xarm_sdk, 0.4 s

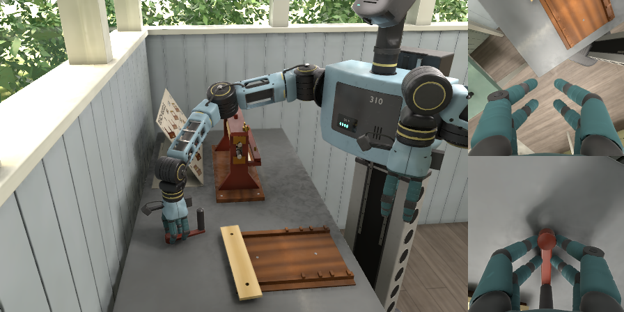R 559 -283 14, 0 0 -100, -22 -97 0, 18, tips 18 -15 130, 19 18 130, -19 14 131, -19 -13 130. L 385 258 322, 0 0 -100, -94 -35 0, 24, tips 19 20 131, 19 -21 131, -19 -20 131, -19 20 131. Base. Camera 983 509 705, -57 -70 -44, -77 63 0
right.set_servo_cartesian([559.3, -282.8, 14.5, -179.9, -0.2, -12.8])
right.set_gripper_position(133)
right.move_thumb(18.0, -15.4, 130.0)
right.move_index(18.6, 18.3, 130.4)
right.move_middle(-18.6, 14.1, 130.6)
right.move_ring(-18.6, -13.2, 130.4)
left.set_servo_cartesian([384.8, 258.1, 321.6, 179.9, -0.1, -69.4])
left.set_gripper_position(182)
left.move_thumb(18.9, 19.6, 130.9)
left.move_index(18.6, -20.5, 131.5)
left.move_middle(-18.6, -19.8, 130.9)
left.move_ring(-18.6, 20.0, 131.0)
base.move(0.0, 0.0, 0.0)

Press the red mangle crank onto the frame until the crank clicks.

right.set_servo_cartesian([559.7, -283.3, 23.7, -179.9, -0.2, -12.9])
right.set_gripper_position(17)
right.move_thumb(18.4, 4.8, 120.8)
right.move_index(18.6, -13.7, 113.4)
right.move_middle(-18.6, -17.9, 111.5)
right.move_ring(-18.6, 16.9, 112.3)
left.move_thumb(18.9, 18.9, 130.4)
left.move_index(18.6, -20.4, 131.5)
left.move_middle(-18.6, -20.2, 130.1)
left.move_ring(-18.6, 19.9, 131.1)
